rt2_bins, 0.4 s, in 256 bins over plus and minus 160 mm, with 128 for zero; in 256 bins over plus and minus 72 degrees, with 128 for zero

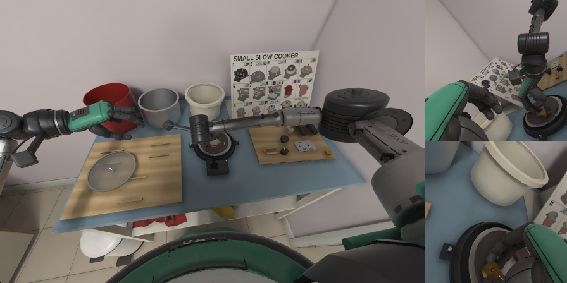R 456 -43 50, 0 1 -100, 93 -36 -1, 17, tips 15 31 124, 24 64 125, 7 63 125, -10 42 56, -22 42 51. L 426 175 198, 20 -54 -81, -27 77 -58, 46, tips 15 -16 125, 24 -77 125, 6 -77 125, -10 -40 66, -21 -39 60. Base. Head -9 48. Camera 103 -12 513, 61 -10 -79, -16 -99 1

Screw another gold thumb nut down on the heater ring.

0 128 129 128 128 128 45 249 128 128 128 128 128 128 128 128 128 128 128 128 128 128 128 128 128 128 128 128 128 133 128 128 128 128 128 128 128 128 128 128 128 128 128 128 128 128 128 128 128 128
